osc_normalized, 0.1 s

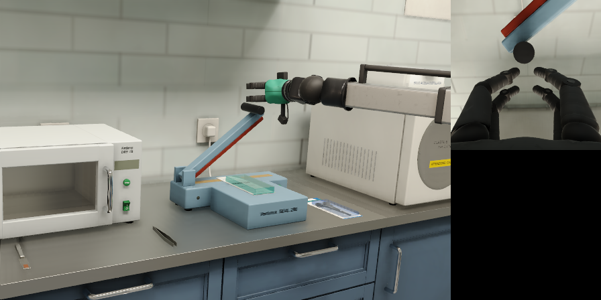R 988 -508 332, 70 -70 -14, 71 71 0, 22, tips 18 -17 147, 18 21 147, -18 20 147, -18 -20 147. Camera 726 1132 486, 20 -96 -20, -97 -22 6

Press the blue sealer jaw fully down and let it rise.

[0.000, 0.000, 0.000, 0.000, 0.000, 0.000, 0.79, 0.000, 0.012, 0.000, 0.000, -0.009, 0.000, 0.000, -0.011, 0.000, 0.000, 0.011, 0.000]
